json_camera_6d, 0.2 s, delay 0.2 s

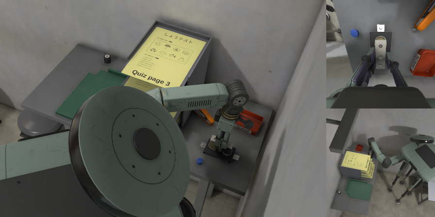R 219 114 1390, -6 66 75, 40 -67 62, 25. Base. Camera 1982, 5 -66 -75
{"arm": {"position": [0.219, 0.114, 1.390], "rotation": [-0.916, -0.332, 0.224, 0.397, -0.673, 0.624], "gripper": 0.025}, "base": [0.000, 0.000, 0.000]}

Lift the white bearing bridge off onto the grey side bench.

{"arm": {"position": [0.220, 0.095, 1.362], "rotation": [-0.916, -0.333, 0.225, 0.398, -0.673, 0.623], "gripper": 0.001}, "base": [0.000, 0.000, 0.000]}
